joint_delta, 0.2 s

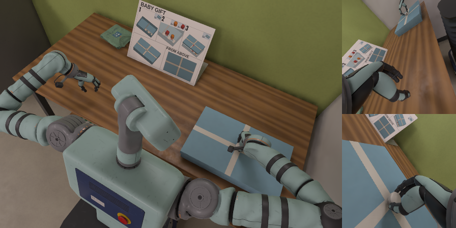R joints 123 102 -124 138 70 -48 72, 440 -278 91, -1 -1 -100, 96 27 -1, 24, tips 13 21 104, 19 58 105, 3 58 105. L joints -25 70 46 123 131 -87 -11, 339 415 103, 0 0 -100, -66 75 0, 32, tips 13 -17 105, 18 -62 106, 3 -62 105. Torso joints 168. Base. Camera -125 -200 994, 51 22 -83, 49 -87 7

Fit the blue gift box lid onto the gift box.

R502501501500506499496485t502526491i499484495m500493498 B500500500
